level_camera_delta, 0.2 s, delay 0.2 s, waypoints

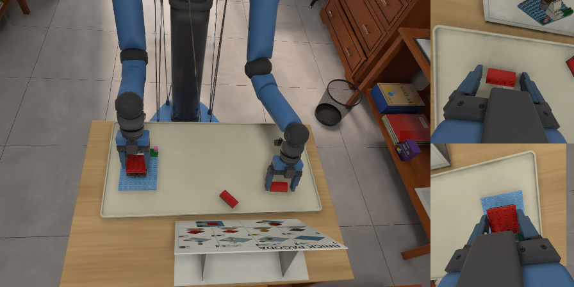R -158 857 438, 2 94 -34, -100 0 -6, 63. L 345 919 410, 1 92 -39, -100 0 -1, 84. Base. Camera 949, 10 84 53, 99 -12 0

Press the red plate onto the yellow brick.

R500500500501500500511 L500505500500500500460 B500500500
